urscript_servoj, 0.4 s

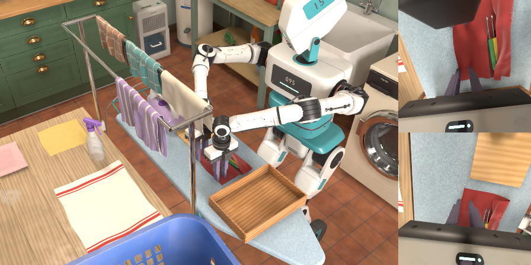R joints 104 17 -110 71 -72 80 143, 549 -100 896, 0 0 -100, -100 5 0, 24. L joints 110 0 -127 57 -52 74 129, 565 35 895, 0 0 -100, -100 10 0, 24. Torso joints 307. Base. Camera 1356 843 2102, -49 -58 -66, -76 65 -1
servoj([1.8185, 0.3024, -1.9121, 1.2468, -1.2602, 1.4038, 2.4957]) # right
rq_move(207) # right
servoj([1.9205, 0.0055, -2.2096, 0.9944, -0.9074, 1.2860, 2.2461]) # left
rq_move(208) # left
set_torso([0.307])
set_base([0.000, 0.000, 0.0000])

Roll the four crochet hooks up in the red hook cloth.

servoj([1.8106, 0.3016, -1.9150, 1.2461, -1.2646, 1.3964, 2.4961]) # right
servoj([1.9122, 0.0042, -2.2122, 0.9934, -0.9105, 1.2791, 2.2463]) # left
